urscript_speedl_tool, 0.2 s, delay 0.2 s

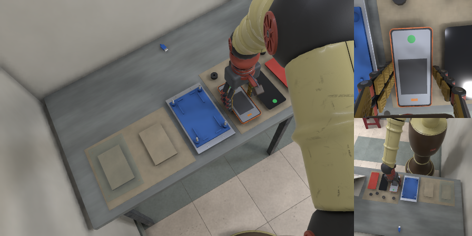R 96 864 472, 0 100 -1, 89 0 46, 73. Base. Camera 900, -12 90 43, 99 13 0

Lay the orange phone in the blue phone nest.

speedl(in_tool([0.005, -0.062, -0.102, 0.00, 0.00, 0.00]), a=5)
rq_move(130)
set_base([0.000, 0.000, 0.00])
